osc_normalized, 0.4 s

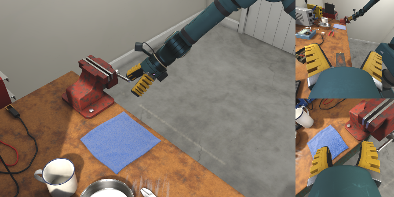R 410 -751 1020, 69 -36 -63, -53 -85 -9, 66. L 519 73 1089, -5 -99 -11, -100 4 5, 87. Camera 981 -98 1756, -51 -53 -68, -71 71 -1

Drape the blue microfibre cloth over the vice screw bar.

[0.258, 0.211, -0.014, -0.028, 0.156, 0.392, -0.49, 0.000, 0.000, 0.000, 0.000, 0.000, 0.000, -1.00]
